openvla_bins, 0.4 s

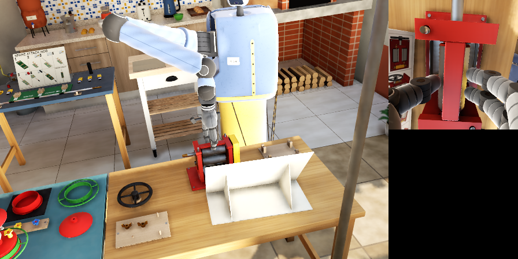R 81 64 1522, 11 85 52, -18 -49 85, 34, tips 0 -29 176, 15 28 177, -15 28 178. Base. Camera 1039, -11 -85 -52

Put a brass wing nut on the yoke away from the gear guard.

127 118 121 128 128 128 60 128 129 129 128 127 129 128 126 128 128 128 128
